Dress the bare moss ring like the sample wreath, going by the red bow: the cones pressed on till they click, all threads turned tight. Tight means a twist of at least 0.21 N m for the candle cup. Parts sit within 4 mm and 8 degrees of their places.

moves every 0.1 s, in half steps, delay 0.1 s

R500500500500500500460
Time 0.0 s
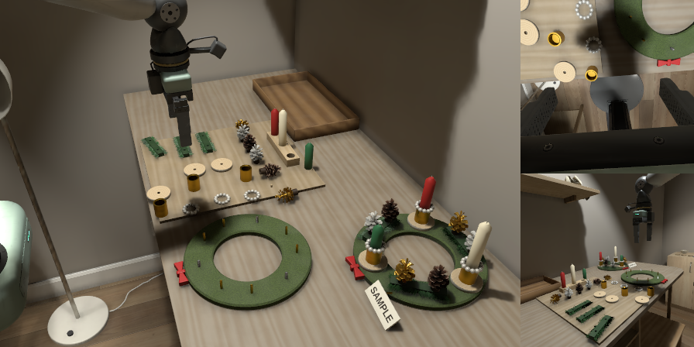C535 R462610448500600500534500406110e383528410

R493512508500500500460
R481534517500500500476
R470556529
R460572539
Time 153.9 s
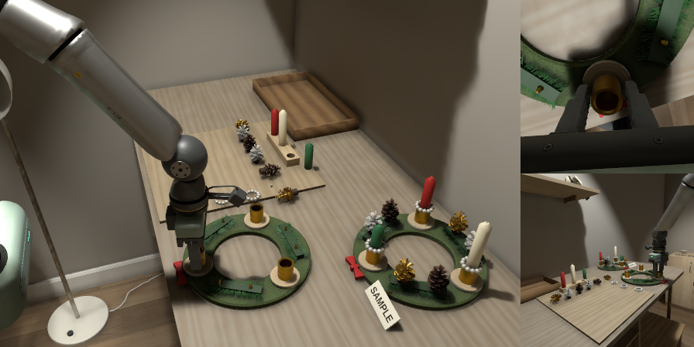C535 R471661411500600500516500401037e407538412

R500500500500392500500
R500500500500392500500
R500500500500392500500
R500500500500392500500e503500479
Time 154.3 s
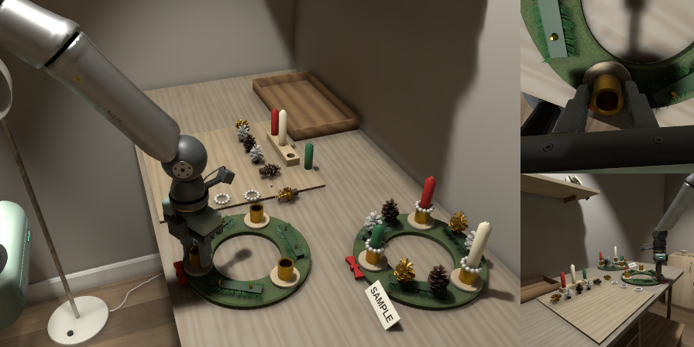C535 R471661411501600500584499445037e408538405

R500500500500392500500
R500500500500392500500
R500500500500392500500
R500500500500392500500
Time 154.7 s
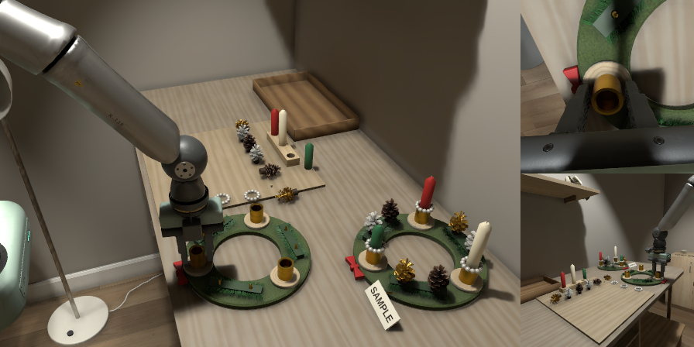C535 R471661411500600500597500525037e408538400

R500500500500392500500
R500500500500392500500
R500500500500392500500
R500500500500392500500
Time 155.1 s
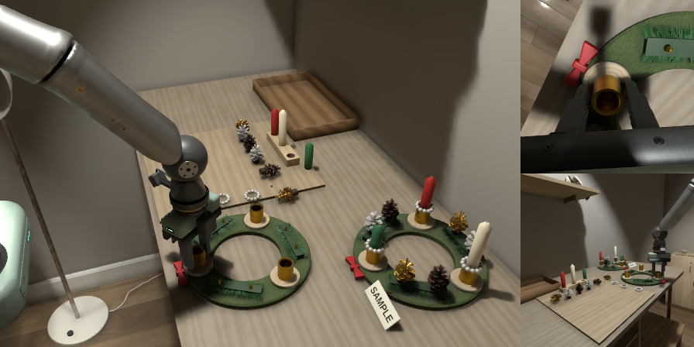C535 R471661411500600500546500589037e409539393

R500500500500404500500
R500500500500426500500
R500500500500454500500e505508471
R500500500500480500500
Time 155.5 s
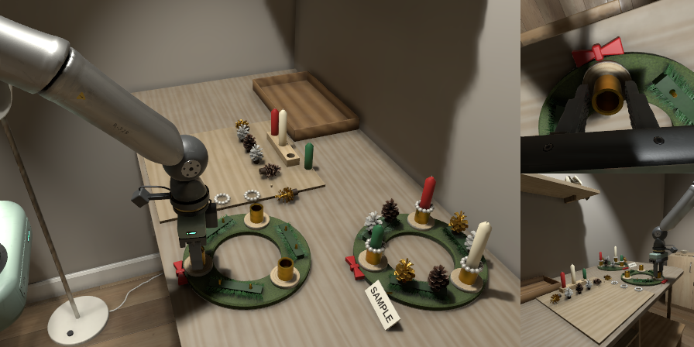C535 R471661411500600500483500598037e410540387

hold
hold
R500500500500500500496
R500500500
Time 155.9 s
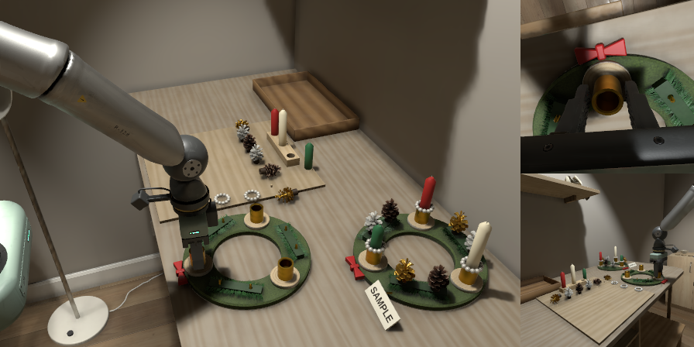C535 R471661411500600500478500597037e410541384

R500500500500500500496
hold
R500500500500502500496
hold
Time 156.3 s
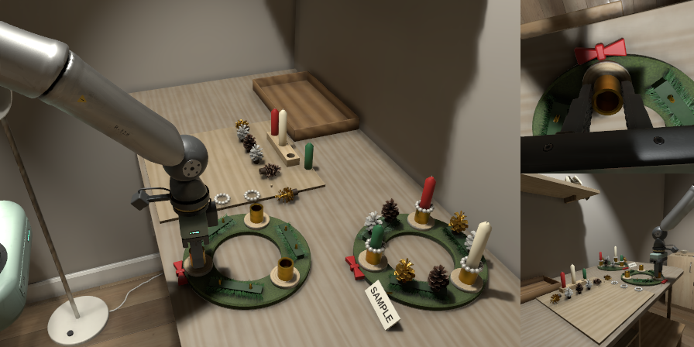C535 R471661411500600500478500597029e410541384

hold
hold
R500500500500524500500
R500500500500566500500
R500500500500596500500
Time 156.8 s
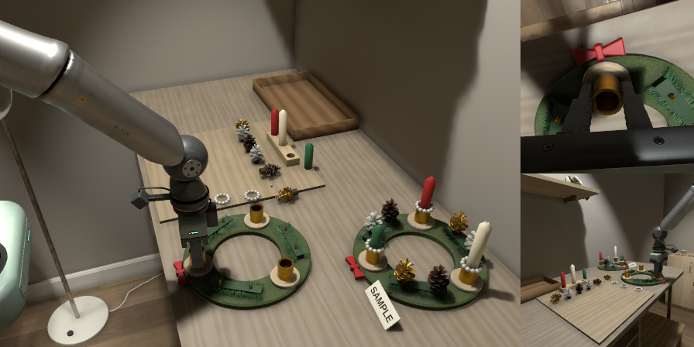C535 R471661411500600500486500599029e410541385

R500500500500604500500
R500500500500606500500
R500500500500606500500
R500500500500606500500
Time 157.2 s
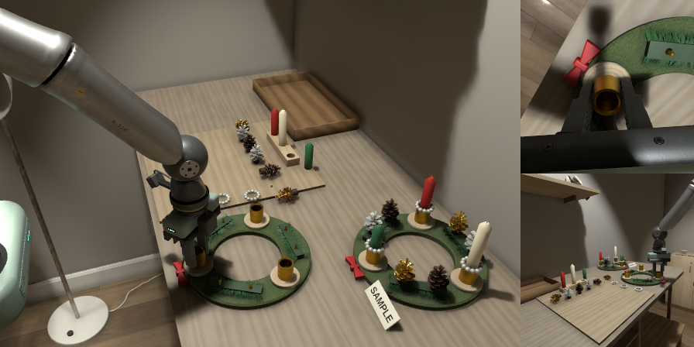C535 R471661411500600500559500581029e409539391

R500500500500604500500
R500500500500604500500
R500500500500606500500
R500500500500606500500
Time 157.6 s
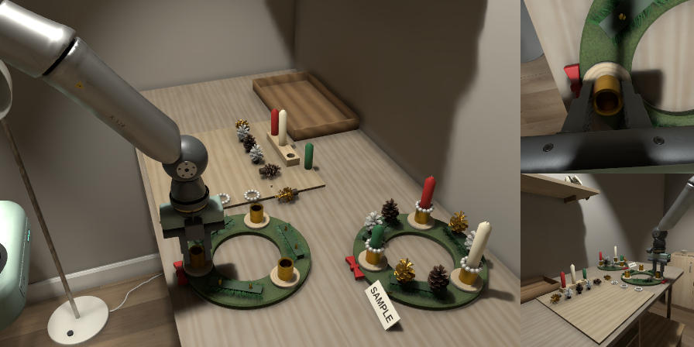C535 R471661411500600500599500513029e409538398

R500500500500604500500
R500500500500604500500
R500500500500606500500
R500500500500606500500
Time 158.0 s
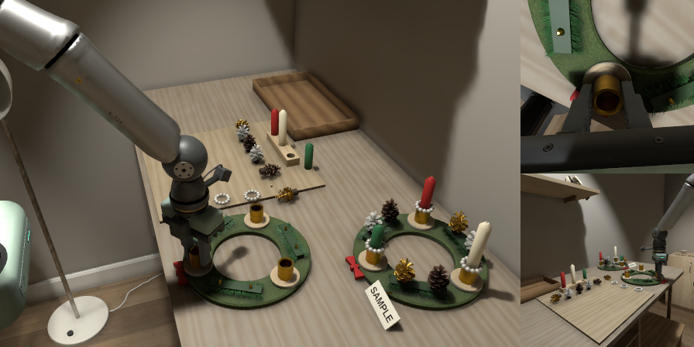C535 R471661411500600500578500438029e408538404

R498500499500606500500
R498500499500606500500
R498500499500604500500
R500500500500604500500
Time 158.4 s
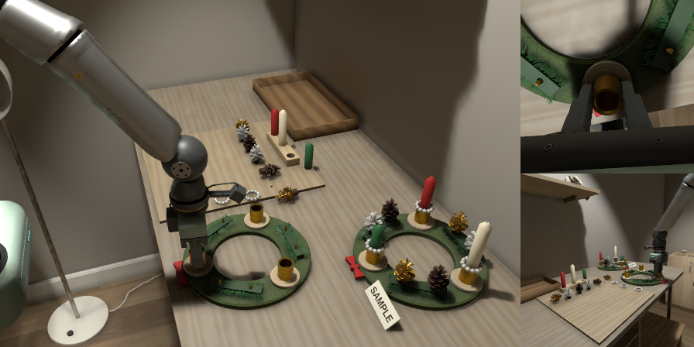C535 R471661411500600500508500400029e407538411

R500500500500606500500
R500498500500606500500
R500498500500606500500
R500498500500604500500
